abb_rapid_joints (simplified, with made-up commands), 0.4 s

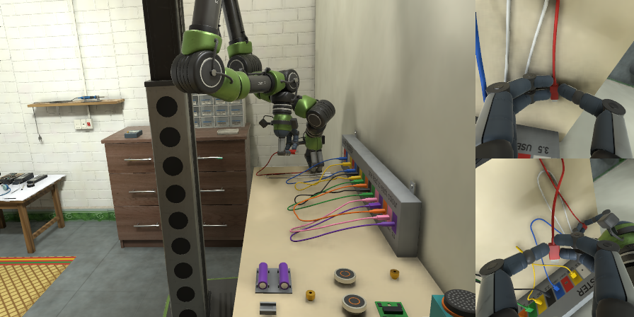R joints -43 -25 112 -7 -104 -16, 260 -57 903, 24 31 -92, 46 80 39, 9, tips 0 -16 127, 12 8 130, -12 13 130. L joints -41 5 65 -27 -101 -41, 360 45 800, 0 1 -100, -11 99 1, 7, tips 0 13 129, 12 -11 130, -12 -12 131. Torso joints 802. Base. Camera 52 -1228 1225, 3 96 -27, 100 -4 -5
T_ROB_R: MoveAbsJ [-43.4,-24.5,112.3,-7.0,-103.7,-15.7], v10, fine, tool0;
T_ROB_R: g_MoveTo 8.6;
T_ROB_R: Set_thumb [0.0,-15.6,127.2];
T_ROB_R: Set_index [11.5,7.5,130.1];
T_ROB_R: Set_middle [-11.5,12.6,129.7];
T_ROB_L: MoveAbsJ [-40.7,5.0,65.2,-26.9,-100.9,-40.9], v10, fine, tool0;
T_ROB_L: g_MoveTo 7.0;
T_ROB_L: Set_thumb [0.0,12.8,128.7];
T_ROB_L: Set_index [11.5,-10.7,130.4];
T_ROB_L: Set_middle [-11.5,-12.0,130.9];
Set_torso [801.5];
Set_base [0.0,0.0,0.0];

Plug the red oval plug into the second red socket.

T_ROB_R: MoveAbsJ [-43.3,-24.5,112.4,-7.0,-103.8,-15.7], v10, fine, tool0;
T_ROB_R: g_MoveTo 0.0;
T_ROB_R: Set_thumb [0.0,-11.7,125.8];
T_ROB_R: Set_index [11.5,3.6,128.3];
T_ROB_R: Set_middle [-11.5,9.1,128.1];
T_ROB_L: MoveAbsJ [-40.6,5.2,64.6,-26.6,-100.2,-40.8], v10, fine, tool0;
T_ROB_L: g_MoveTo 0.0;
T_ROB_L: Set_thumb [0.0,-2.9,116.8];
T_ROB_L: Set_index [11.5,2.5,122.5];
T_ROB_L: Set_middle [-11.5,1.8,122.6];
Set_base [0.0,-0.1,0.0];
